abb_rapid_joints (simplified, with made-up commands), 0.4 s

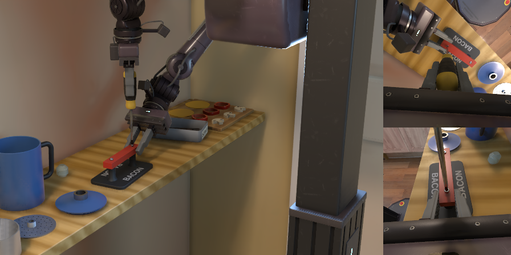R joints 61 37 -118 73 -7 37 -140, 431 -60 902, -9 83 -55, 99 10 0, 25. L joints 110 -6 -129 92 -48 18 -135, 432 -51 1063, 0 -1 -100, -60 80 -1, 28. Torso joints 927. Base. Camera -477 1169 1500, 48 -81 -33, -86 -52 1
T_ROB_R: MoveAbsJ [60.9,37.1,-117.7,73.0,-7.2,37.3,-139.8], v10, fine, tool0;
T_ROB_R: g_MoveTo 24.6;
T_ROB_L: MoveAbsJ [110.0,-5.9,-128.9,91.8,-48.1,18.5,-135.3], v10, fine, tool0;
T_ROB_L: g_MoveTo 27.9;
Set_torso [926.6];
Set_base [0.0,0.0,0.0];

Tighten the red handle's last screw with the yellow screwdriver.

T_ROB_R: MoveAbsJ [61.0,37.1,-117.7,73.2,-7.4,36.7,-139.7], v10, fine, tool0;
T_ROB_R: g_MoveTo 0.5;
T_ROB_L: MoveAbsJ [109.9,-5.0,-127.0,92.0,-50.6,18.4,-129.6], v20, fine, tool0;
T_ROB_L: g_MoveTo 0.2;
